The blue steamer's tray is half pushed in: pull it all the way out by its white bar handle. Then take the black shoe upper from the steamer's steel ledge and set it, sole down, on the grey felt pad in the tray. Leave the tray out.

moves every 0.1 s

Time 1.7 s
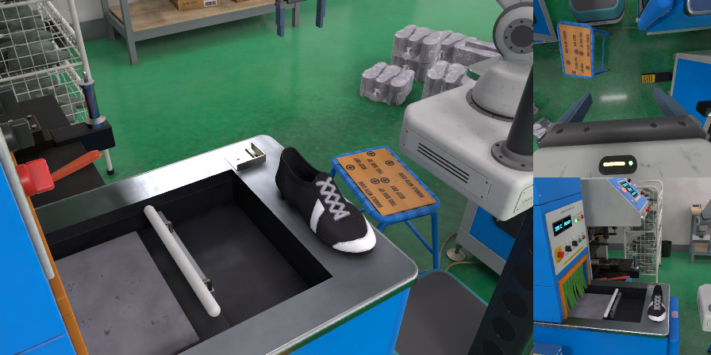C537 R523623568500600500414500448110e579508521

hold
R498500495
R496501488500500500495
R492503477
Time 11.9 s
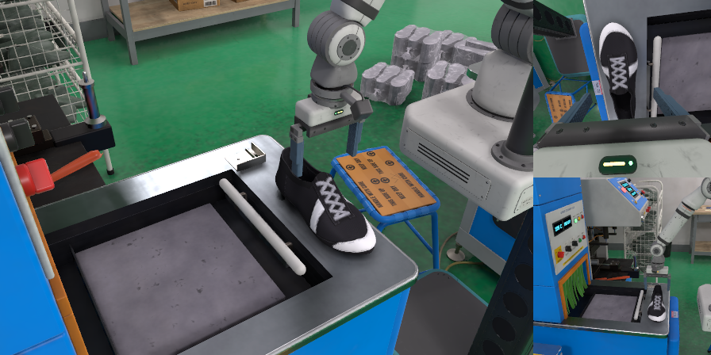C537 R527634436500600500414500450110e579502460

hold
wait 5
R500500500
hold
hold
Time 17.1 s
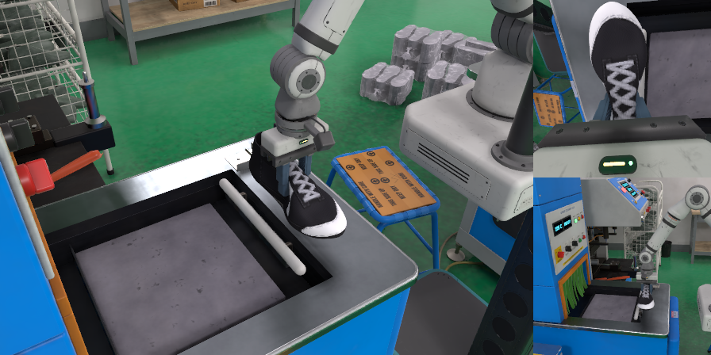C537 R510646432501600500415500447033e563514455

R451500482
R449501482
R449501482500501501500
R449501482
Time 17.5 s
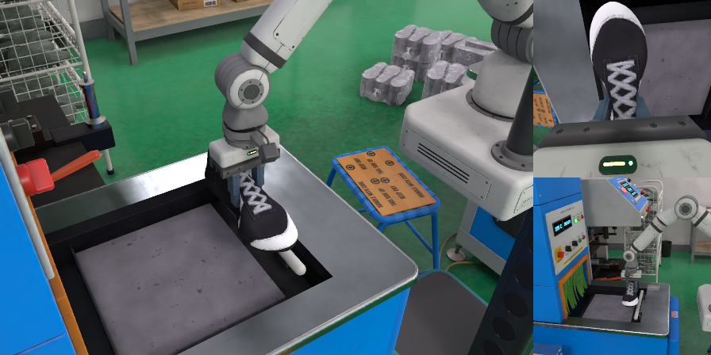C537 R489646424501600500415501447033e553526451

R449503482
R451511483
R456521484500501500500
R466532487
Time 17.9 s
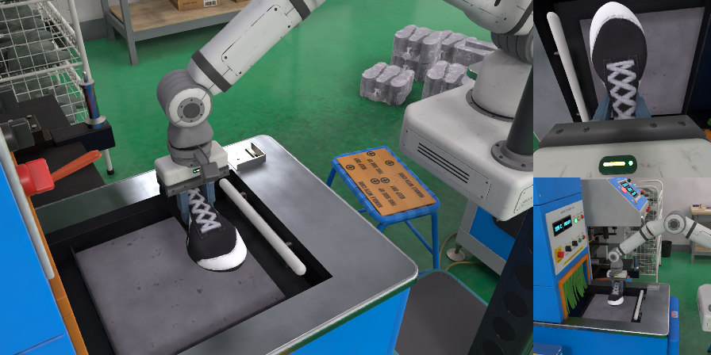C537 R468651417501600501414501448033e542545447

R477538491
R486534495
R491526497
R494519498
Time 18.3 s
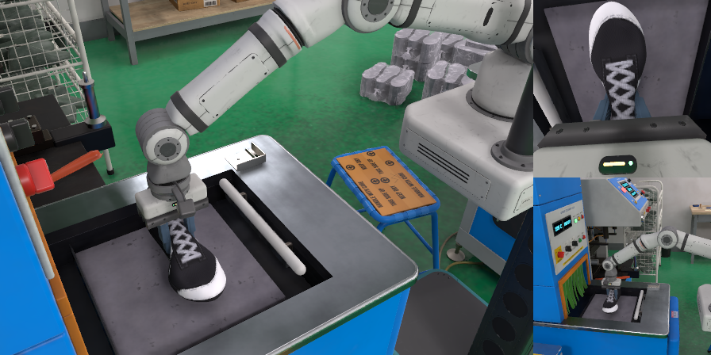C537 R460665415501600501414501448033e536562445

R497514498499500501500
R499512499
R500511500
R500507500
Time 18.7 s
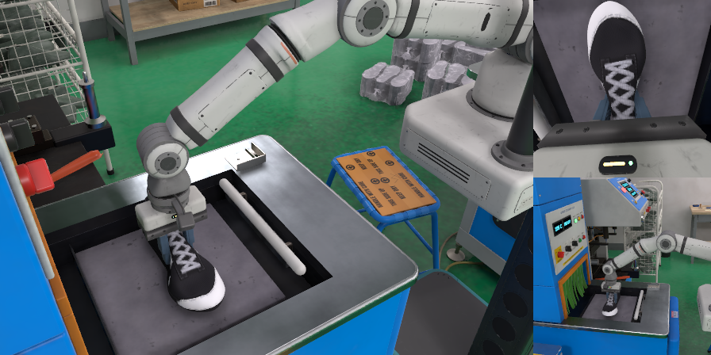C537 R460671414500600500414500448033e535567444

hold
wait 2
R500501500500500500540
R500501500500500500540
R500501500500500500540
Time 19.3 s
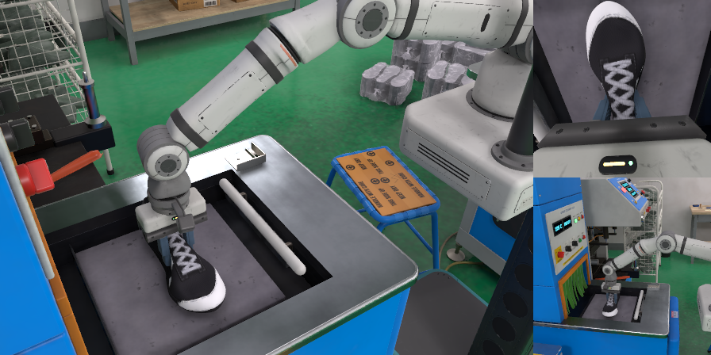C537 R460671414500600500414500449033e535567444

R500500500501500500540
R500500500501500500540
R500500500500500500537
hold
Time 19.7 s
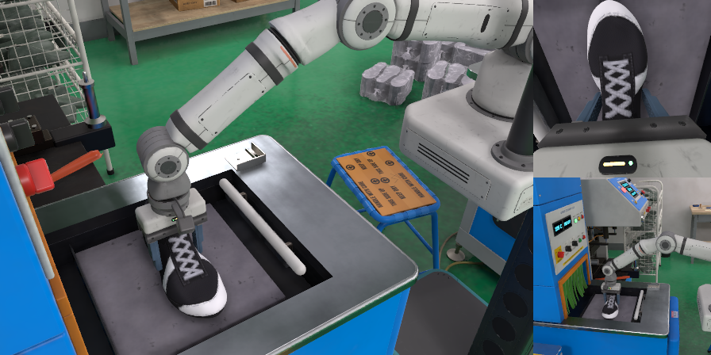C537 R460672414500600500414500449073e535567444

hold
R500499500
hold
R500498500
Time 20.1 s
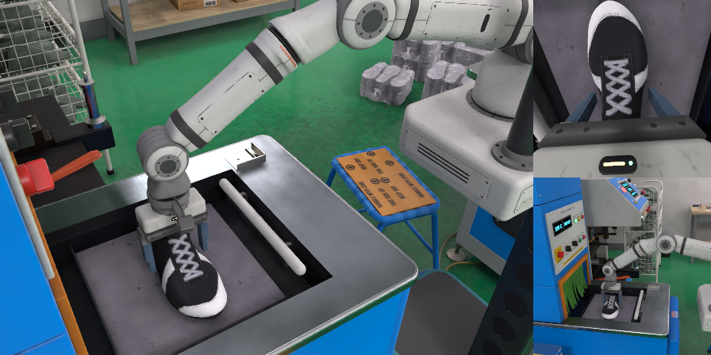C537 R460672414500600500414500449092e535567444

R500493500
R501485500500500500508
R501474501
R501464501500500500517
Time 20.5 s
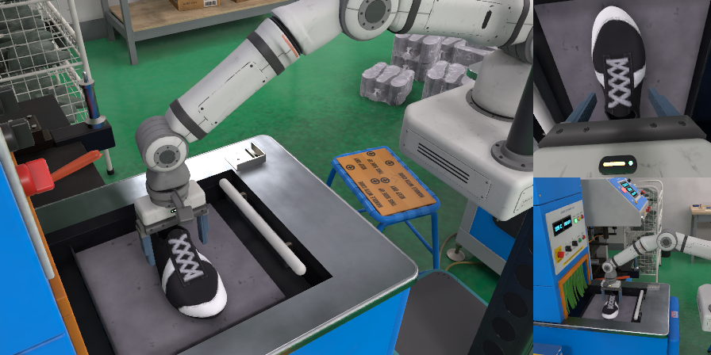C537 R460665414500600500414500449093e536563445

R503456502
R507451504
R515452509
R522457514
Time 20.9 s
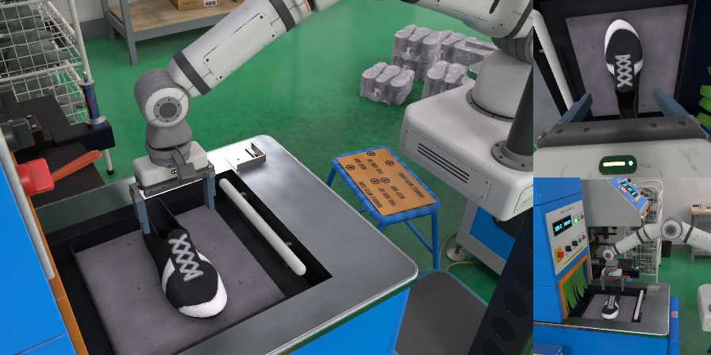C537 R463646416500600500414500449109e541546447

R525465516
R524472515
R519480511
R512487508
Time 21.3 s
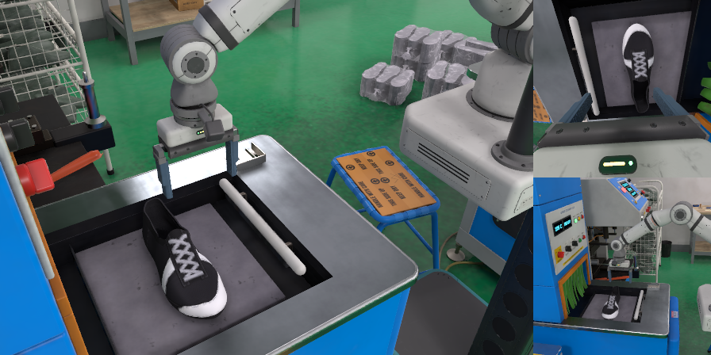C537 R473633422500600500414500449109e549530452

R506494504
hold
hold
R500500500
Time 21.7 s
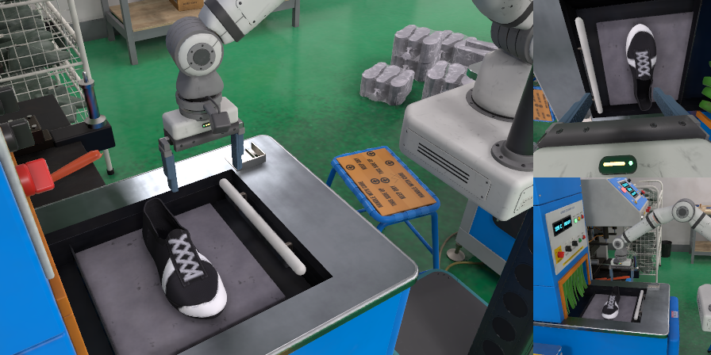C537 R474632423500600500414500449109e550528452

hold
hold
hold
hold
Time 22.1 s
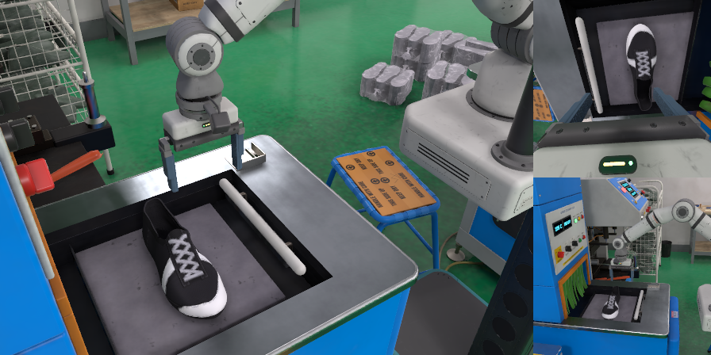C537 R475632423500600500414500449109e550528452

hold
hold
hold
hold
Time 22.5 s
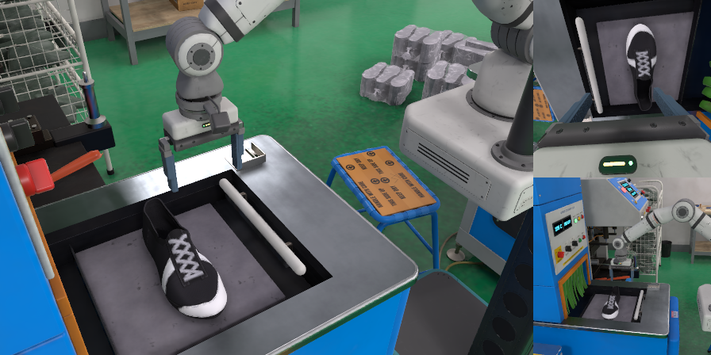C537 R474632423500600500414500449109e550528452

done
